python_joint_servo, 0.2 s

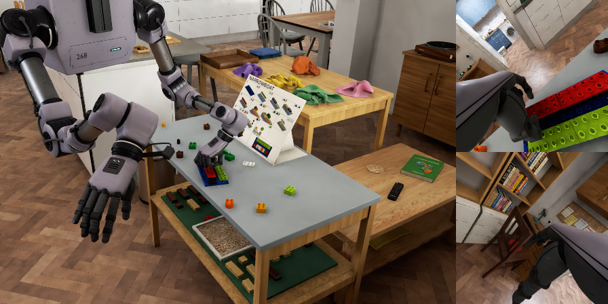R joints 42 5 84 139 93 -141, 663 -348 341, 5 -29 -96, 52 -81 27, 96, tips 15 -12 123, 26 105 124, 5 106 125, -16 106 122, -40 102 103. L joints -12 24 104 59 -101 -105, 260 308 46, 0 0 -100, 40 91 0, 19, tips 15 -23 108, 23 -70 110, 5 -43 74, -11 -40 66, -27 -38 59. Torso joints 615. Base. Camera 1303 -690 869, -61 65 -46, 72 69 1
right.servo_j([0.726, 0.088, 1.469, 2.429, 1.627, -2.462])
right.gripper.move(0.096)
right.move_thumb(0.015, -0.012, 0.123)
right.move_index(0.026, 0.105, 0.124)
right.move_middle(0.005, 0.106, 0.125)
right.move_ring(-0.016, 0.106, 0.122)
right.move_little(-0.040, 0.102, 0.103)
left.servo_j([-0.216, 0.426, 1.811, 1.037, -1.761, -1.826])
left.gripper.move(0.019)
left.move_thumb(0.015, -0.023, 0.108)
left.move_index(0.023, -0.070, 0.110)
left.move_middle(0.005, -0.043, 0.074)
left.move_ring(-0.011, -0.040, 0.066)
left.move_little(-0.027, -0.038, 0.059)
torso.move(0.615)
base.move(0.000, 0.000, 0.000)

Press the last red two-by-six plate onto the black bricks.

left.servo_j([-0.215, 0.423, 1.806, 1.034, -1.760, -1.830])
left.gripper.move(0.011)
left.move_thumb(0.015, -0.029, 0.108)
left.move_index(0.022, -0.063, 0.110)
left.move_middle(0.005, -0.044, 0.073)
left.move_ring(-0.011, -0.040, 0.065)
left.move_little(-0.027, -0.038, 0.060)
